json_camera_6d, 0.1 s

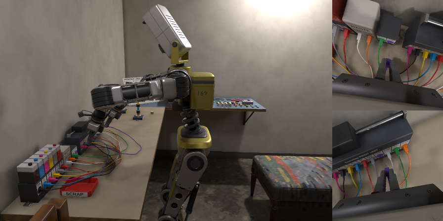R -373 91 1489, -52 79 32, 20 -25 95, 11. L -396 162 1216, -39 89 24, 1 -26 97, 11. Base. Camera 579, 1 -97 -26
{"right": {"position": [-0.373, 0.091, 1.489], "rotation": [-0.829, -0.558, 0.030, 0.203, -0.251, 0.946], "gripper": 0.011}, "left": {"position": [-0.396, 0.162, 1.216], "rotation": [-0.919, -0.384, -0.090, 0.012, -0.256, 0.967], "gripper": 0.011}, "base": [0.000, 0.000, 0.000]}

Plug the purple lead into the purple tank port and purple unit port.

{"right": {"position": [-0.396, 0.123, 1.490], "rotation": [-0.844, -0.531, -0.071, 0.081, -0.258, 0.963], "gripper": 0.000}, "left": {"position": [-0.417, 0.194, 1.223], "rotation": [-0.918, -0.391, -0.060, 0.045, -0.255, 0.966], "gripper": 0.000}, "base": [0.000, 0.000, 0.000]}
